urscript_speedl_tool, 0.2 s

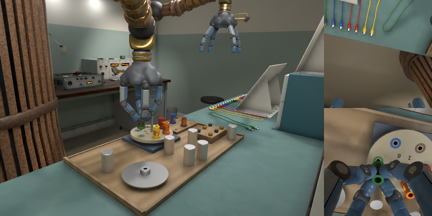R -62 216 682, 0 100 0, 96 0 28, 13, tips 0 -17 178, 17 0 178, 0 15 179, -15 -1 179. L 303 -8 1148, 0 100 0, 31 0 -95, 195, tips 0 110 179, 110 0 179, 0 -110 179, -110 0 179. Camera 330, 1 26 96, 100 -3 0

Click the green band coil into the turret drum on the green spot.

speedl(in_tool([-0.002, 0.002, 0.047, 0.00, 0.00, 0.00]), a=5) # right
rq_move(254) # right
set_thumb([0.000, 0.000, 0.000]) # right
set_index([0.000, 0.000, 0.000]) # right
set_middle([0.000, 0.000, 0.000]) # right
set_ring([0.000, 0.000, 0.000]) # right
speedl(in_tool([0.000, 0.000, 0.000, 0.00, 0.00, 0.00]), a=5) # left
rq_move(0) # left
set_thumb([0.000, 0.000, 0.000]) # left
set_index([0.000, 0.000, 0.000]) # left
set_middle([0.000, 0.000, 0.000]) # left
set_ring([0.000, 0.000, 0.000]) # left
